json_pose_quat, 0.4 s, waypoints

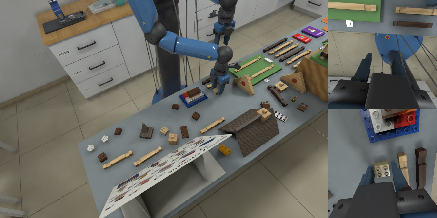R 347 90 22, 0 0 -100, -100 -5 0, 43. L 165 213 151, 0 0 -100, 0 -100 0, 50. Base. Camera 864 -356 750, -58 15 -80, 39 92 -11
{"right": {"position": [0.347, 0.090, 0.022], "rotation": [0.000, -0.725, 0.689, -0.001], "gripper": 0.043}, "left": {"position": [0.165, 0.213, 0.151], "rotation": [0.001, 1.000, 0.001, -0.001], "gripper": 0.050}, "base": [0.000, 0.000, 0.000]}

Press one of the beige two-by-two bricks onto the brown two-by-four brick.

{"right": {"position": [0.347, 0.090, 0.021], "gripper": 0.000}, "left": {"position": [0.165, 0.213, 0.150]}}
